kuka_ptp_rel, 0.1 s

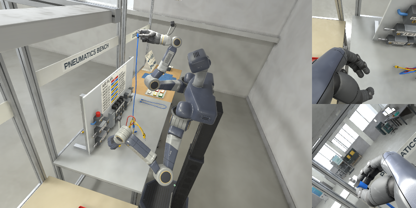R joints -35 105 5 98 -21 -107 74, 445 -43 1809, 61 79 -1, 79 -61 7, 9, tips 14 35 124, 23 59 124, 5 59 124, -10 43 56, -22 42 51. L joints 79 47 -62 108 69 -95 47, 421 269 1226, -16 -66 -74, -87 -26 42, 27, tips 15 -26 124, 23 -68 125, 6 -68 125, -10 -40 66, -22 -39 60. Torso joints 840. Base. Camera 125 981 2047, 12 -82 -55, -96 -24 14

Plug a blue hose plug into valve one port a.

R: GRIP(0.0)
L: PTP_REL {A1 -1.36, A2 -1.18, A3 -0.19, A4 -1.40, A5 0.88, A6 0.09, A7 1.00}
L: GRIP(27.5)
